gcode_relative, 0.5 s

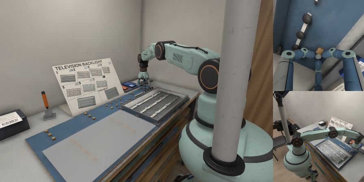R 567 -367 10, -7 0 -100, 100 0 -7, 21, tips 0 -19 132, 16 9 132, -16 9 132. Base. Camera -89 555 440, 58 -72 -37, -78 -63 1

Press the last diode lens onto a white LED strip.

G91 G1 X0.0 Y0.0 Z0.0 A0.0 B0.0 C0.0 S0.0
M100 (thumb) 0.0 3.4 -1.5
M100 (index) -4.5 -2.2 -2.6
M100 (middle) 4.5 -2.7 -2.8
